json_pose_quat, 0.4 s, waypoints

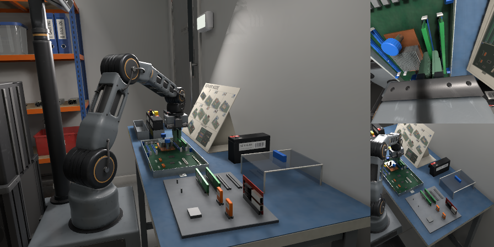R 392 339 52, 0 0 -100, 100 2 0, 5. Base. Camera 152 -783 362, 24 95 -21, 97 -25 -3
{"arm": {"position": [0.392, 0.339, 0.052], "rotation": [0.001, 0.700, 0.714, -0.001], "gripper": 0.005}, "base": [0.000, 0.000, 0.000]}

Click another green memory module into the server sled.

{"arm": {"position": [0.391, 0.338, 0.029], "rotation": [0.001, 0.704, 0.711, -0.003], "gripper": 0.000}, "base": [0.000, 0.000, 0.001]}
